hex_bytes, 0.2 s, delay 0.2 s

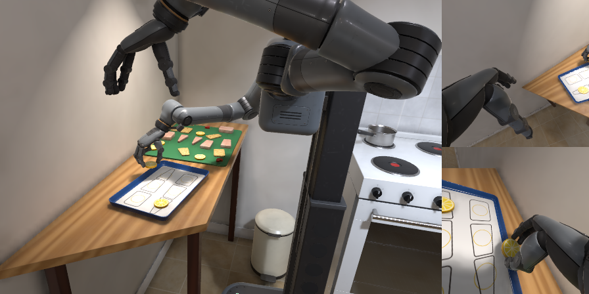R -253 533 1057, 0 100 -1, -89 0 -46, 42, tips 17 16 123, 26 75 125, 6 73 125, -13 42 58. L -146 138 604, 1 100 0, 99 -1 -15, 96, tips 17 13 122, 29 -106 123, 6 -107 125, -18 -107 121. Base. Camera 603, 2 40 92, 100 -5 0

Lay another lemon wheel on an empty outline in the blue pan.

A1D95F844800800800B8D800800800800800800800800800800800800800800800800800800000800800800800800800800800800800800800800800800
